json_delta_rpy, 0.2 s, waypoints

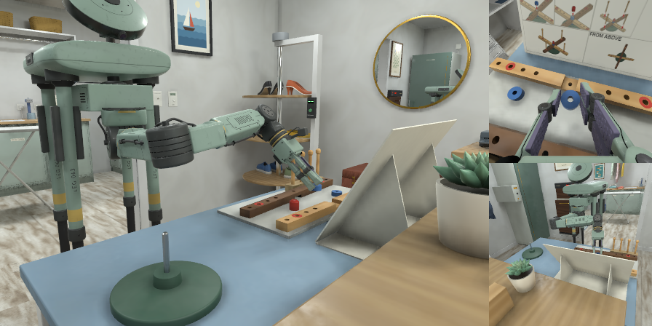R 679 374 87, 67 24 -70, 34 -94 0, 33. Base. Camera 1254 -393 315, -74 64 -19, 65 76 0

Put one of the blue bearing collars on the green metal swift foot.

{"arm": {"position": {"x": 18.9, "y": -99.7, "z": 18.1}, "rotation": {"roll": -0.4, "pitch": 0.0, "yaw": -5.9}, "grip": 0.00}}
